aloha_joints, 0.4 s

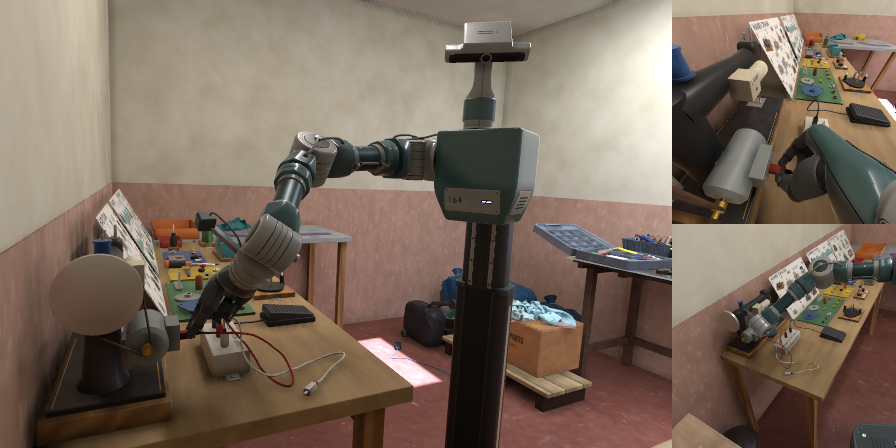R joints 89 14 -122 55 -108 90 0, 687 -222 932, 49 -25 -84, -54 -84 -7, 0, tips 13 38 123, 16 59 125, 7 45 63, -10 43 56, -22 42 51. Torso joints 753. Base. Camera 1064 392 1203, -77 -63 -12, -64 77 4
[1.547, 0.248, -2.137, 0.953, -1.885, 1.572, 0.009, 0.00, 0.013, 0.038, 0.123, 0.016, 0.059, 0.125, 0.007, 0.045, 0.063, -0.010, 0.043, 0.056, -0.022, 0.042, 0.051, 0.753, 0.000, 0.000, 0.000]

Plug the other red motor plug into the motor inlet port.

[1.561, 0.259, -2.172, 1.025, -1.930, 1.563, -0.018, 0.00, 0.022, 0.061, 0.113, 0.021, 0.035, 0.114, 0.007, 0.045, 0.064, -0.010, 0.043, 0.057, -0.022, 0.042, 0.051, 0.753, 0.000, 0.000, 0.000]
